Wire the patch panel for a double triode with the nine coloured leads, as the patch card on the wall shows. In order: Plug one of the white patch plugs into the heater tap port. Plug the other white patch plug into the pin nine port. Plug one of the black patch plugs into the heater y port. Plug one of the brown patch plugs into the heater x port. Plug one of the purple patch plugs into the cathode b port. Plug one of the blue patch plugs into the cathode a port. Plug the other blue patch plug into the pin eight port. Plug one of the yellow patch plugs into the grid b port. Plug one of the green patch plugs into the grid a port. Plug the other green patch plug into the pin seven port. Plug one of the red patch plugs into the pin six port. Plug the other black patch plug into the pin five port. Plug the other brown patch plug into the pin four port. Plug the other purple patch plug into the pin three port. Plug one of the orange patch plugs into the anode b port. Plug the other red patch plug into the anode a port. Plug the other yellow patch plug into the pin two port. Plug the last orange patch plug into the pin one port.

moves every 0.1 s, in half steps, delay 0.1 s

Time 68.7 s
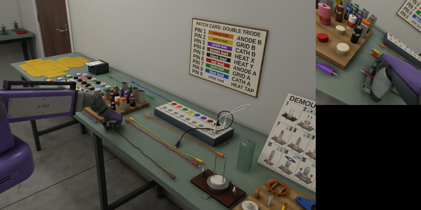C526 R442679551489599507580505560000t518537603i519559602m507532575r492529568l484530559e416620507

R500490500
R500484500t501505498i501494498m500501498r500500497l500501499
R500476498
R502472498
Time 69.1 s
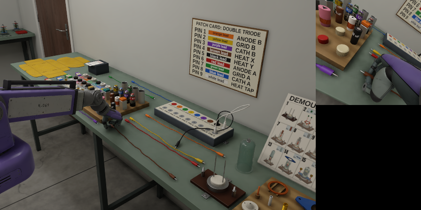C526 R442678551489599507580505560000t517537603i519559603m507532572r492529565l483531557e416619507

R500472498t501506497i500495497m500501498
R500476498
R500482498
R500490498
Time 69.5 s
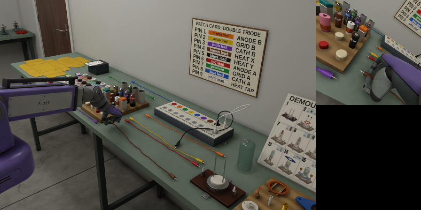C526 R442672551489599507580505560000t518537604i519558604m507533570r492528564l483531556e416615506

hold
hold
hold
R520474500504502498500
R542450503506504494500
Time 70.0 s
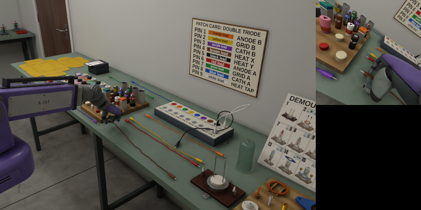C526 R442671551489599507580505560000t518537604i519558604m507533570r492528564l483531556e416614506

R570432506508504488500
R586428508506504484500
R596428510504502480500
R600428510500498478500
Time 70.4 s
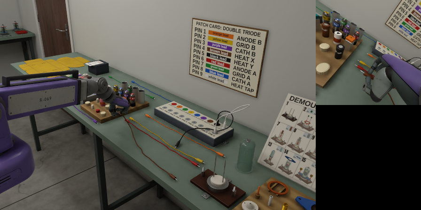C526 R454660552495599511581497558000t518537604i519558604m507533570r492528564l483531556e423606506

R600430512497496474500
R600430512495494472500
R600430512491492468500
R598430512489490464500
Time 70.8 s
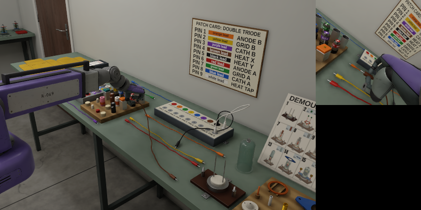C526 R475645555511599510579485560000t518537604i519558604m507533570r492528564l483531556e435597510

R598430512487488460500
R596434512487488456500
R596434512485486452500
R596436512483486448500
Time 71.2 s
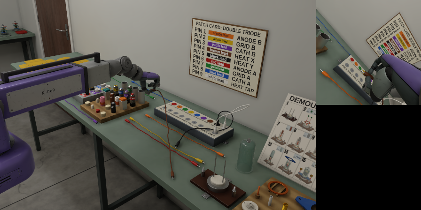C526 R496631558536593503567471568000t518537604i519558604m507533570r492528564l483531556e445591515

R600440510481486444500
R602450508479486442500
R606464502475488443500
R610480498473490445500
